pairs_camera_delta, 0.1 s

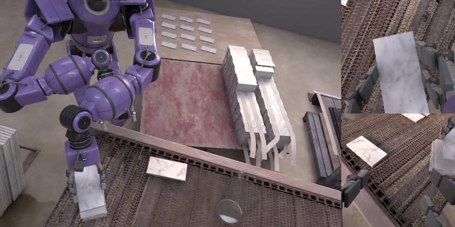R -192 37 1033, 27 96 5, -92 28 -29, 101. L -263 237 883, 1 90 44, -92 18 -34, 75. Camera 942, 14 -67 -73

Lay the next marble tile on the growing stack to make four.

R: position x=+2 y=-4 z=+2 rotation rx=+0.2 ry=-0.1 rz=+0.1 | L: position x=-3 y=+4 z=+3 rotation rx=-0.6 ry=+1.1 rz=+1.1 grip=-14
